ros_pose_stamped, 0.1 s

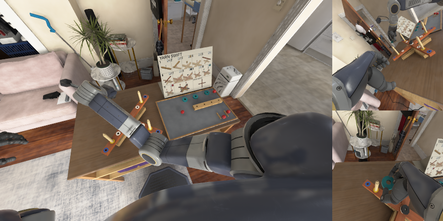R 575 171 203, 19 34 -92, 86 -50 -1, 21, tips 17 22 107, 17 71 108, 6 45 66, -10 42 58, -21 41 53. L 382 473 244, 26 -31 -91, -58 70 -41, 56, tips 15 -11 125, 21 -82 126, 4 -82 125, -13 -83 122, -27 -84 109. Base. Head -19 56. Camera 100 -20 670, 53 -18 -83, -32 -95 0
right_pose: {position: {x: 0.5747, y: 0.1712, z: 0.2032}, orientation: {x: -0.850, y: -0.488, z: -0.170, w: 0.104}}
right_gripper: {position: 0.0212}
right_thumb: {thumb_x: 0.0169, thumb_y: 0.0217, thumb_z: 0.1065}
right_index: {index_x: 0.0172, index_y: 0.0711, index_z: 0.1078}
right_middle: {middle_x: 0.0064, middle_y: 0.0446, middle_z: 0.0657}
right_ring: {ring_x: -0.0099, ring_y: 0.0419, ring_z: 0.0584}
right_little: {little_x: -0.0213, little_y: 0.0410, little_z: 0.0531}
left_pose: {position: {x: 0.3818, y: 0.4725, z: 0.2444}, orientation: {x: -0.332, y: 0.920, z: -0.197, w: 0.073}}
left_gripper: {position: 0.0562}
left_thumb: {thumb_x: 0.0150, thumb_y: -0.0110, thumb_z: 0.1247}
left_index: {index_x: 0.0211, index_y: -0.0824, index_z: 0.1257}
left_middle: {middle_x: 0.0042, middle_y: -0.0821, middle_z: 0.1252}
left_ring: {ring_x: -0.0126, ring_y: -0.0828, ring_z: 0.1218}
left_little: {little_x: -0.0270, little_y: -0.0843, little_z: 0.1090}
base: {forward: 0.0000, left: 0.0000, turn_left: 0.000}
head: {pan: -0.329, tilt: 0.976}

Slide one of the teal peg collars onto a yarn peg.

right_pose: {position: {x: 0.5766, y: 0.1741, z: 0.2029}, orientation: {x: -0.850, y: -0.487, z: -0.170, w: 0.104}}
right_gripper: {position: 0.0062}
right_thumb: {thumb_x: 0.0168, thumb_y: 0.0237, thumb_z: 0.1056}
right_index: {index_x: 0.0178, index_y: 0.0669, index_z: 0.1066}
right_middle: {middle_x: 0.0064, middle_y: 0.0446, middle_z: 0.0658}
right_ring: {ring_x: -0.0100, ring_y: 0.0422, ring_z: 0.0581}
right_little: {little_x: -0.0208, little_y: 0.0410, little_z: 0.0532}
left_pose: {position: {x: 0.3817, y: 0.4727, z: 0.2443}, orientation: {x: -0.332, y: 0.920, z: -0.197, w: 0.073}}
left_thumb: {thumb_x: 0.0149, thumb_y: -0.0111, thumb_z: 0.1247}
left_index: {index_x: 0.0211, index_y: -0.0827, index_z: 0.1256}
left_ring: {ring_x: -0.0126, ring_y: -0.0830, ring_z: 0.1218}
left_little: {little_x: -0.0270, little_y: -0.0845, little_z: 0.1090}
base: {forward: 0.0000, left: 0.0001, turn_left: 0.000}
head: {pan: -0.327, tilt: 0.975}
